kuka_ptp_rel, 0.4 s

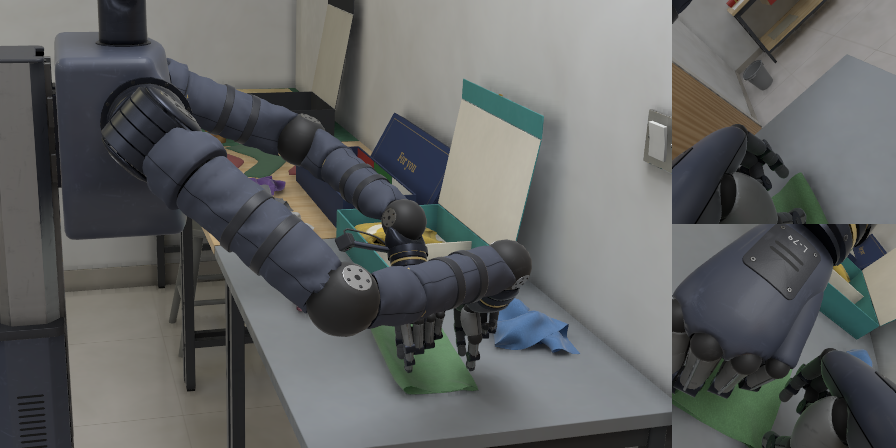R joints 48 35 -53 73 89 -69 -64, 562 -162 850, 0 1 -100, 9 100 1, 20, tips 15 23 124, 15 72 126, 6 44 74, -10 40 66, -22 39 60. L joints 68 5 -96 74 91 -43 -34, 462 -153 851, 0 -2 -100, 9 100 -3, 20, tips 15 -22 124, 15 -71 125, 6 -43 75, -10 -40 66, -21 -39 59. Torso joints 742. Base. Camera -38 -1567 1556, 25 92 -31, 97 -25 2

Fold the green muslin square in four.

R: PTP_REL {A1 -0.51, A2 -0.63, A3 -0.13, A4 -1.16, A5 -0.22, A6 0.62, A7 -0.95}
R: GRIP(20.1)
L: PTP_REL {A1 -0.25, A2 -0.46, A3 -1.28, A4 -1.25, A5 1.08, A6 1.28, A7 -1.21}
L: GRIP(20.3)
